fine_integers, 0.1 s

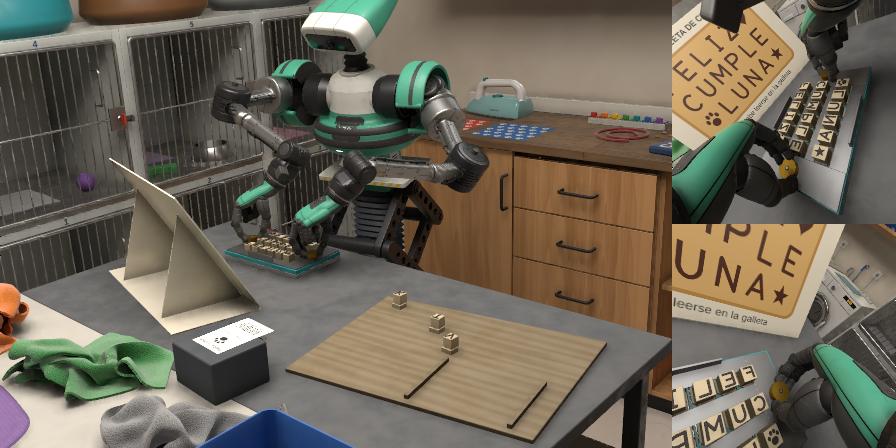R 562 -18 41, 8 0 -100, 48 -88 4, 19, tips 14 30 124, 24 64 125, 6 63 125, -10 42 56, -22 42 51. L 599 176 45, -3 -8 -100, -60 80 -5, 19, tips 15 -30 124, 24 -63 126, 7 -65 126, -10 -42 56, -22 -42 51. Base. Camera 2006 1133 667, -80 -51 -32, -52 85 -6
56207,-1754,4123,30182,7738,1141,1871,1384,2992,12403,2395,6425,12510,594,6302,12504,-987,4191,5637,-2194,4196,5109,59915,17616,4483,9842,-29296,1046,1898,1513,-3012,12423,2410,-6346,12554,655,-6475,12585,-997,-4178,5636,-2164,-4152,5116,0,0,0

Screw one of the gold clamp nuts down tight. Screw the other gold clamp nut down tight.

56426,-1695,4181,30212,7605,1135,348,1584,3892,12203,2295,6025,12411,594,6002,12403,-1010,4218,5614,-2166,4205,5082,59809,17708,4542,9845,-29270,1045,392,1513,-3712,12223,2310,-6046,12454,655,-5975,12385,-1053,-4170,5645,-2127,-4167,5087,14,16,0
